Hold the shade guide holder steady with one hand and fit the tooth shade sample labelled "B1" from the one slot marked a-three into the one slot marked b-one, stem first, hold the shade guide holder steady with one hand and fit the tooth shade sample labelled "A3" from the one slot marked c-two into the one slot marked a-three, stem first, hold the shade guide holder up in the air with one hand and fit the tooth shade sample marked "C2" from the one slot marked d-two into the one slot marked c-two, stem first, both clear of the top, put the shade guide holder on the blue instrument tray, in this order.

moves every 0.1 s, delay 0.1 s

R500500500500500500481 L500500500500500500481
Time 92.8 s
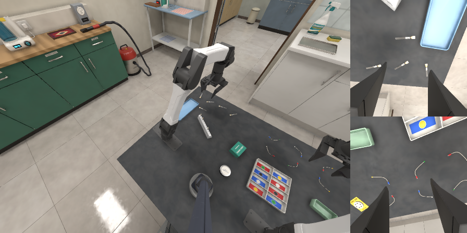C555 R653632271498600499432499573075 L552633378500600499431501573075

R494500503501498500500 L499500499500503498500
R484500509503496499500 L496500498500507495500
R469501517505492498500 L495500496500512492500
R454500526508487496500 L493498495501516489500
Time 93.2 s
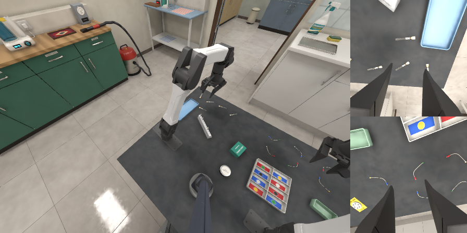C555 R651633272499600500430499571056 L552634378502600498435503576056

R445500531509484495500 L493498495501518488500
R442501531510483495500 L493498494501519488500
R442502530509483495500 L494499494501519488500
R442503529509483495500 L494500493500519488500
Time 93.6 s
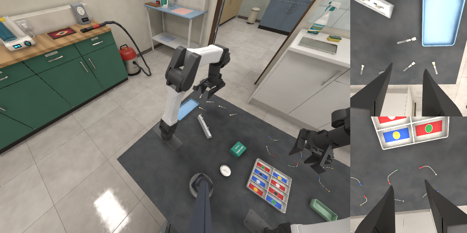C555 R631634284503599512416497554056 L549634376516599497456510589056

R442503530508483494500 L494500493500519488500
R442502530508483494500 L493500493500519489500
R441503532508482495500 L493500493501519489500
R441505533508482495500 L494500493501519488500
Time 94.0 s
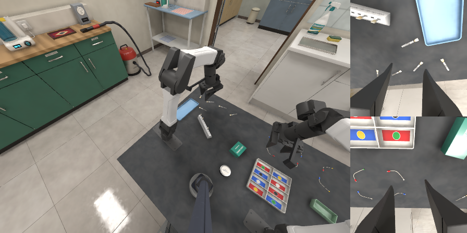C555 R614636294506598520407498538056 L547634373525596492475515596056

R441505534509483495500 L494500493501519488500
R440506534508483495500 L494500494501519488500
R440508533507482495500 L493500492500519489500
R440507534508481495500 L492500490499519489500
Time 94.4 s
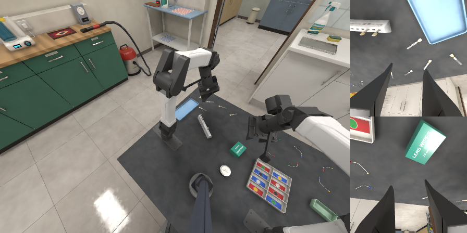C555 R594636305506595532402500517056 L545635371535593485499516599056

R440504535509481495500 L491500489499519489500
R439502536510481495500 L491500489499519489500
R439503535509482495500 L491500490499519489500
R441506533509482495500 L492500490499519489500
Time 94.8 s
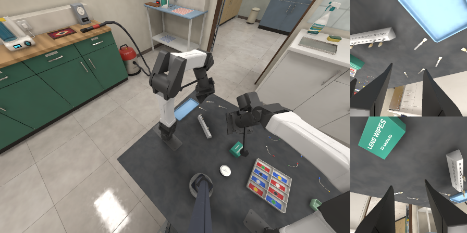C555 R574638317503591542400505496056 L543635368541588476523515596056

R446511530508484496500 L492500490499519488500
R452516527507485496500 L492500490500519488500
R462517522505488497500 L492501490499517490500
R472515517504491497500 L493504491498514492500
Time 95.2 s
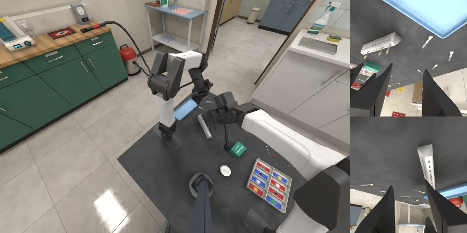C555 R555642327498587550403511477056 L540636366546582465548511587056

R482510512 L495504493497510494500
R490506508
hold
hold
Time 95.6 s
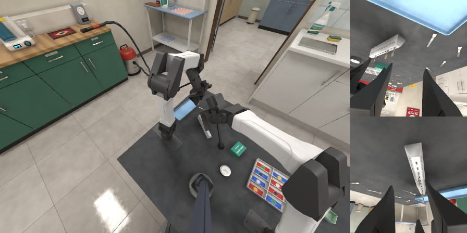C555 R551645329497586551404512474056 L539636364547579460556509582056

R496501503501498500490
R491502499501496501500
R486504495501495503500
R487515493499495502500
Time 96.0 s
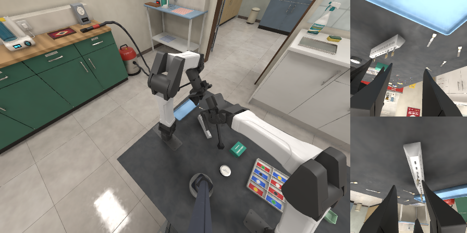C555 R549645329495586552405511472046 L539636364546579460556509582056

R492524492498496501500
R496525496498498500500
R497524499
R497524499
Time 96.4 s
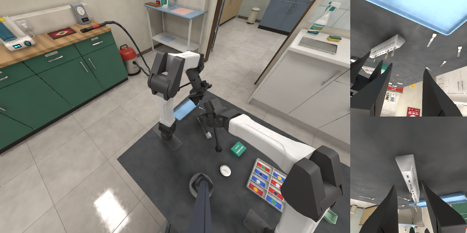C555 R548651327493586550405510470046 L539636364546579460556509582056

R498523497
R498519496
hold
hold
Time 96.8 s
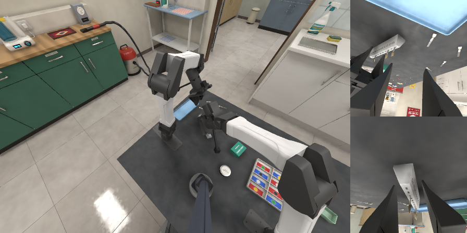C555 R547655327493586550405510469046 L539636364546579460556509582056

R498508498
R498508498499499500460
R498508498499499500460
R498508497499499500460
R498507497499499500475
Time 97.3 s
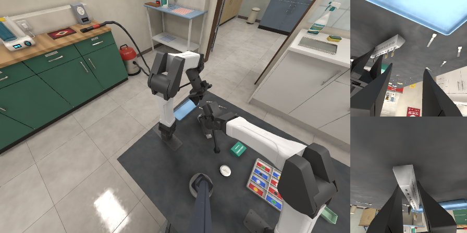C555 R547655327493586550405510469025 L539636364546579460556509582056

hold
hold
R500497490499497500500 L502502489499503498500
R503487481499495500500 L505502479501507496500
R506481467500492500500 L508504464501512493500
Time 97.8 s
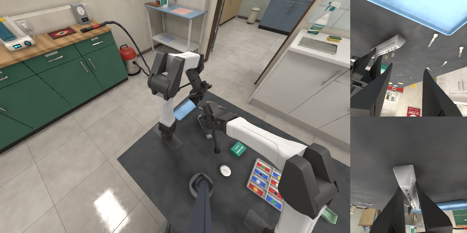C555 R548655326492586550406510468025 L539637363546578459557509582056

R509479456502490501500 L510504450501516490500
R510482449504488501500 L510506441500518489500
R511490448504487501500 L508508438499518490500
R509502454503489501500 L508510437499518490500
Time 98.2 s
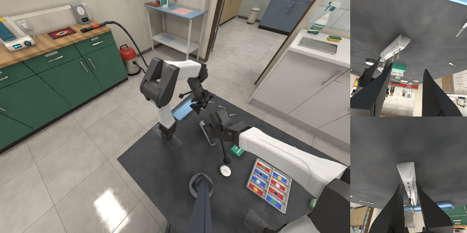C555 R552650309486586549410511457019 L542639344545574450573501568056

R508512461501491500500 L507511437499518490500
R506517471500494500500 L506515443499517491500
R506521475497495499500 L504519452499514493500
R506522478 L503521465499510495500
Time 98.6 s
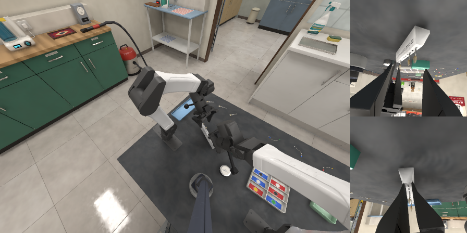C555 R553650303480581555413512452012 L544644325542569440585493552056

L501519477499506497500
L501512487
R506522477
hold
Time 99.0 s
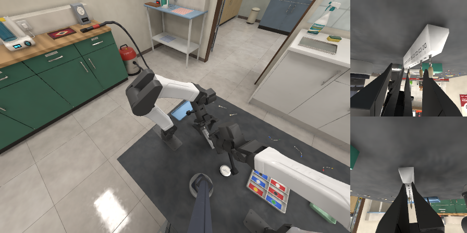C555 R553650303480580557414512451012 L545649320540568438588492547056

hold
R503516493494501500534
R501511506497504504500
R499514510497506506500
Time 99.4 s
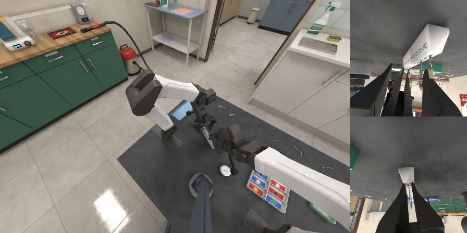C555 R553651304479580557413511453033 L545649320540568438588492547056

R500516511496507506500
R500512511497506506500
R499507512499505505500
R498502510500503504500
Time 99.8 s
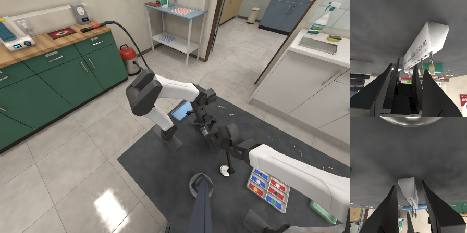C555 R554656305479582554409505458046 L545649320540568438588492547056

hold
hold
hold
hold
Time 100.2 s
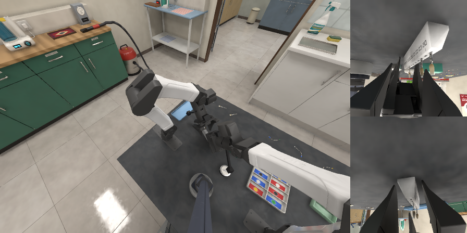C555 R553657306478581554409503459046 L545649320540568438588492547056

hold
hold
R499500505501501501460
R499500505501501501460
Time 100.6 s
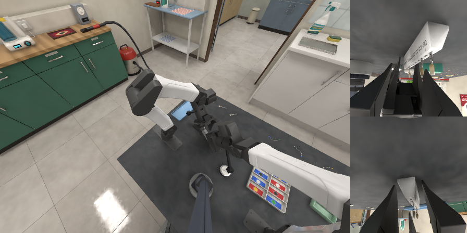C555 R553656307478581554409503459030 L545649320540568438588492547056

R499500505500501501470
hold
hold
hold
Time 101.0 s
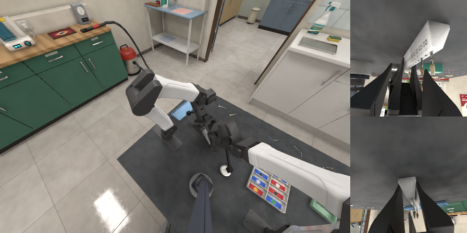C555 R553656307478581554409503459027 L545649320540568438588492547056

R503496495500499500500
R507493486500497500500
R510491478500495500500
R512490473502494501500
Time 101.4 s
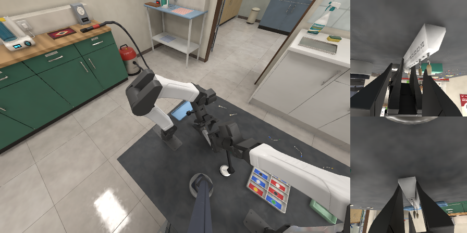C555 R554656304478582553410503457027 L545649320540568438588492547056

R510494474503493501500
R509499476503494501500
R506504483502495501500
R504505490
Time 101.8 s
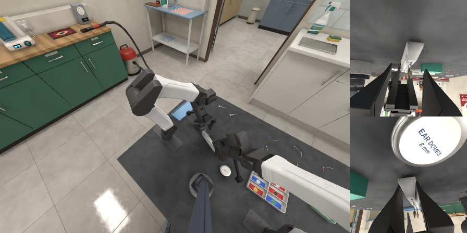C555 R558656295474582552413503451027 L545649320540568438588492547056

R502502496
hold
hold
R502501498500499500517 L500509500499501500490
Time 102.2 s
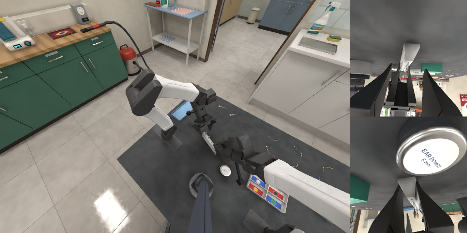C555 R558656294473580553414503450027 L545649320540568438588492547056

L500518502
L500522502498501499500
R501499498500500500500 L500520501
R499489500500504501500 L500513500
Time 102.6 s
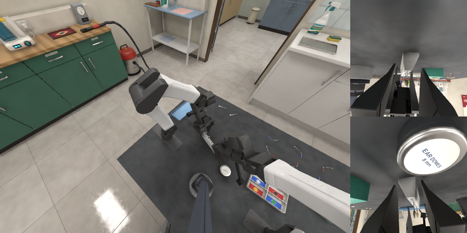C555 R558656294472580553414504450044 L545654320540567437588492547046

R498478501499508501500
R498468503497514502500
R496463505496517503500
R496472505494520503500
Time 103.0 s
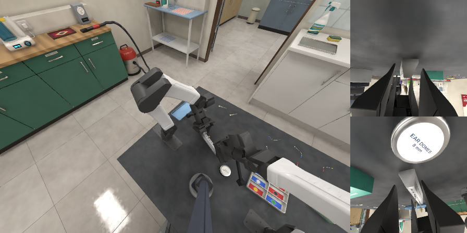C555 R558650294479583552408500462044 L545656320540567437588491547046

R497484504493521502500
R498493503492522502500
R498498503492522502500
R498499503492522502500
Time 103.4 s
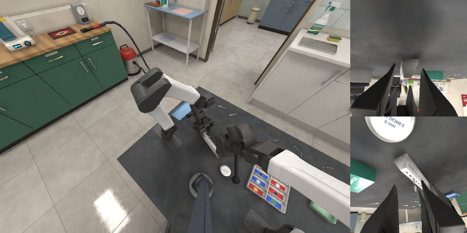C555 R557645295488586549401495486044 L545656320540567437588491547046

R498498503493522502500
R499497504493522502500
R501497504493523502500
R501498505493523502500
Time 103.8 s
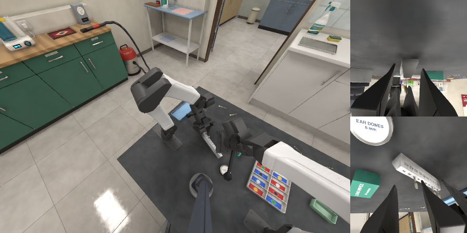C555 R557645296498590543401492513044 L545656320540567437588491547046

R501499505493523502500
R500499505493523502500
R501499505493523502500
R500499504493523502500
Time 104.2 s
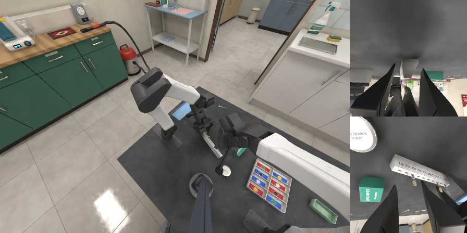C555 R557644297505593535408491538044 L545656320540567437588491547046

R500500504493523502500
R499500503492523503500
R498500503492522503500
R497500503492522504500
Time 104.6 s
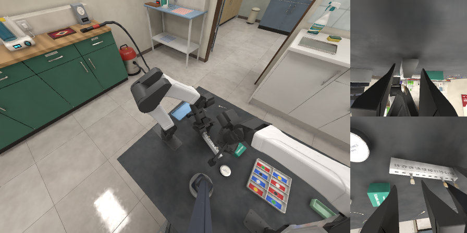C555 R556644297509596526420492559044 L545656320540567437588491547046

R497501503492522503500
R498501503492523503500
R498501503493523503500
R498501503494520502500
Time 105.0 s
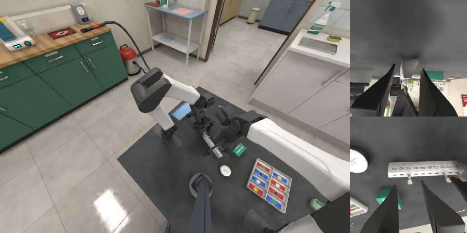C555 R555644298511598515438495578044 L545656320540567437588491547046

R499501502494516502500
R499501502496511501500
hold
hold
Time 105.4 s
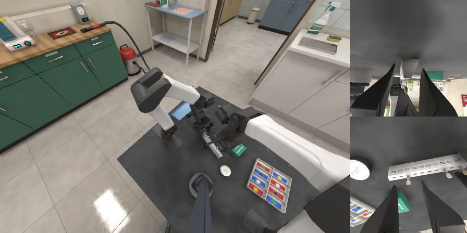C555 R555644298512599508451498587044 L545656320540567437588492547046

R500508501498500501480 L500502499499500500460
R500514499498499502500 L500502499499500500460
R500516499498499502500 L500502499499500500467
R500516498498500502500
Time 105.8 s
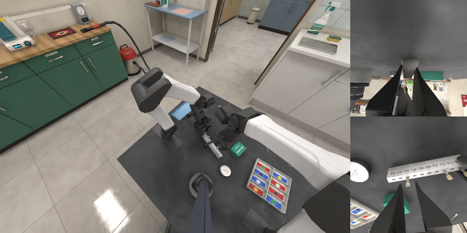C555 R555646298510599508451498587024 L545656320539567437588492547023

R501512498
R501508498498500501500
hold
hold
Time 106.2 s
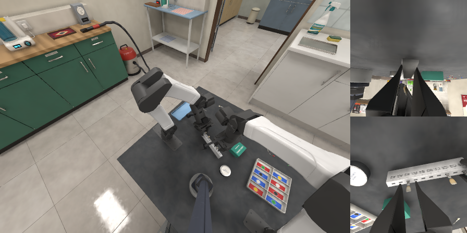C555 R554648298509599507452498588024 L545656320539567437588492547023

R501506499498500500497
hold
R501505499499500500497
R501504499
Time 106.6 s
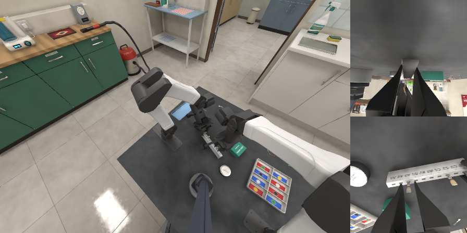C555 R554648298509599507452498588018 L545656320539567437588492547023

R501504499499500500497
hold
R501503499499500500497
hold
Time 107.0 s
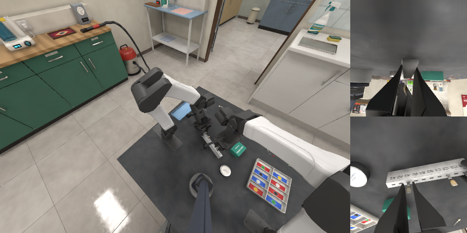C555 R554648298509599507452498588012 L545656320539567437588492547023

R501503499499500500497
hold
R501503499499500500497
hold
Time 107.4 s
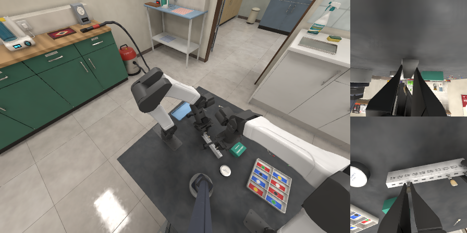C555 R554648298509599507452498588007 L545656320539567437588492547023

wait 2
R500493500500500501500
R500483501501500501500
R500477501
R500473501
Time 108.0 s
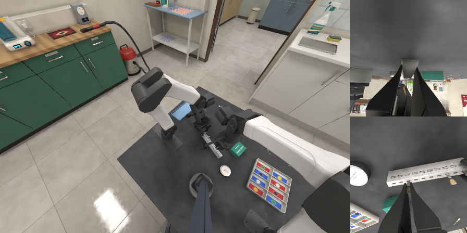C555 R554647298509599506452499588007 L545656320539567437588492547023

R500470501
R499471502
R494482507503500502500
R490494511504500503500
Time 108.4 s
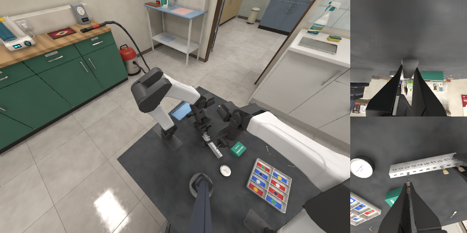C555 R554639298508599507451498587007 L545656320539567437588492547023

R491503509
R493508505501500501500
hold
hold
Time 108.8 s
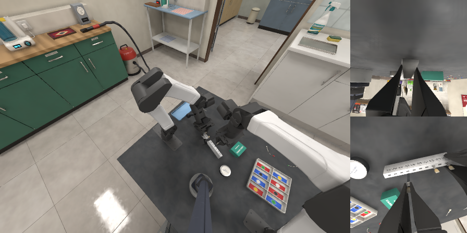C555 R552639301507599510452494587007 L545656320539567437588492547023

hold
R501506500499499499500
R503506500499498498500
R503508499498498498500
R502510499497498498500
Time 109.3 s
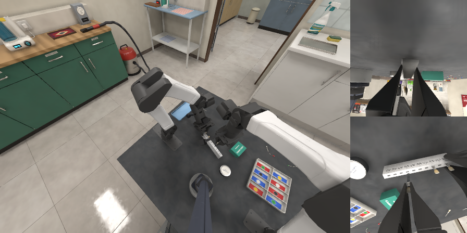C555 R553640301507599510451495587007 L545656320539567437588492547023

R501511499497499498500
R501511499
R502509500498500498500
R501508500
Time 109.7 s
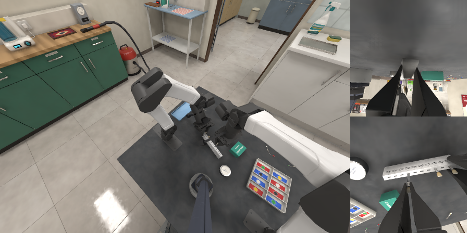C555 R553642301508599508450497587007 L545656320539567437588492547023

R502508500
hold
hold
R502508500
R501509501499501499500
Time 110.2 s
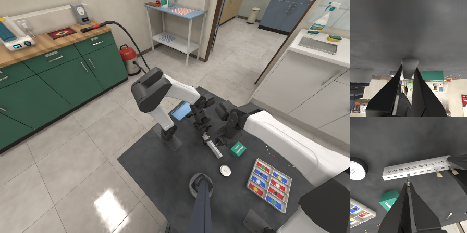C555 R553642301508599508450497587007 L545656320539567437588492547023

R501510501499502500500
R501512500
R501514500498502500500
R501515500
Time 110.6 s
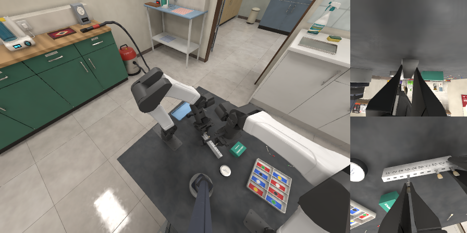C555 R553644301508599508451497587007 L545656320539567437588492547023

R501515500498502500500
R501515500
R501514500498502501500
R501514500
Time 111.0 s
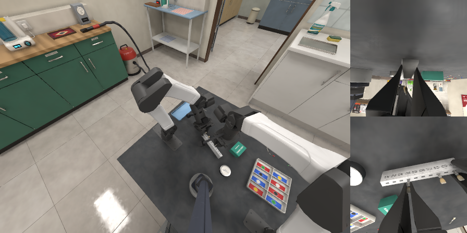C555 R553647301508599507452498588007 L545656320539567437588492547023

hold
hold
hold
R500503500499501500523
